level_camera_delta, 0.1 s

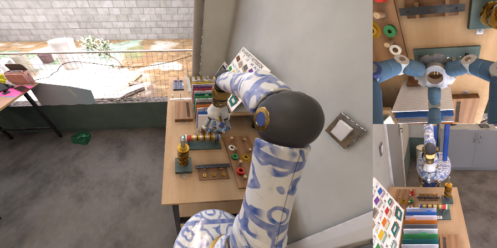R 134 500 504, 0 100 1, -86 0 51, 30, tips 0 -22 132, 20 11 131, -21 11 131. Base. Camera 735, 0 68 74, 100 0 0

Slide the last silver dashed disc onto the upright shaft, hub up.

R448487481499510501485t500506496i489494494m510495494
